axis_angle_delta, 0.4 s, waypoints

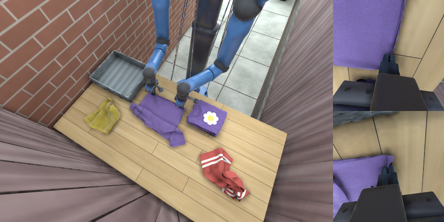R 382 -126 23, 0 0 -100, -100 -1 0, 3. L 378 100 23, 0 0 -100, -100 -1 0, 2. Base. Camera 816 274 977, -34 -23 -91, -51 86 -3

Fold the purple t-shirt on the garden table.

right position: -1.2 0.0 -0.3; rotation: 0.07 -0.53 -0.85 0.6; gripper: 0.5
left position: -1.2 0.0 -0.3; rotation: 0.06 0.27 -0.96 0.5; gripper: 0.4
